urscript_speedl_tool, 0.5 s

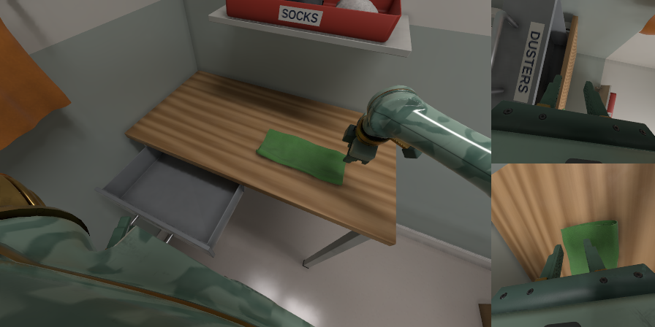R 300 417 338, 15 94 31, -41 34 -85, 36. L -280 454 138, -7 12 99, 5 -99 12, 40. Base. Head 26 54. Camera 1300, 0 81 58, 100 0 0

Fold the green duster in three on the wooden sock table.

speedl(in_tool([0.000, 0.000, 0.000, 0.00, 0.00, 0.00]), a=5) # right
rq_move(171) # right
speedl(in_tool([-0.108, 0.046, 0.127, 0.02, 0.01, 0.01]), a=5) # left
rq_move(156) # left
set_base([0.000, 0.000, 0.000])
set_head([0.00, 0.00])
